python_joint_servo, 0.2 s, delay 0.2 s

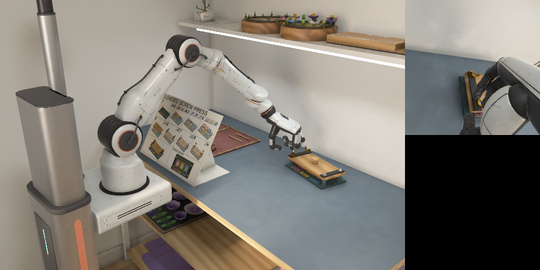R joints 6 40 88 -63 36 74, 777 -154 65, 3 -3 -100, 68 -73 4, 19, tips 24 37 155, 24 93 155, 9 62 105, -14 57 94, -31 56 85. Torso joints 533. Base. Camera -556 -1075 799, 62 68 -38, 74 -68 -1
arm.servo_j([0.106, 0.707, 1.538, -1.100, 0.626, 1.295])
arm.gripper.move(0.019)
arm.move_thumb(0.024, 0.037, 0.155)
arm.move_index(0.024, 0.093, 0.155)
arm.move_middle(0.009, 0.062, 0.105)
arm.move_ring(-0.014, 0.057, 0.094)
arm.move_little(-0.031, 0.056, 0.085)
torso.move(0.533)
base.move(0.000, 0.000, 0.000)

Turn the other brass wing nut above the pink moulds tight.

arm.servo_j([0.159, 0.697, 1.556, -1.086, 0.577, 1.271])
arm.gripper.move(0.022)
arm.move_thumb(0.023, 0.036, 0.156)
arm.move_index(0.023, 0.097, 0.157)
arm.move_little(-0.030, 0.056, 0.085)
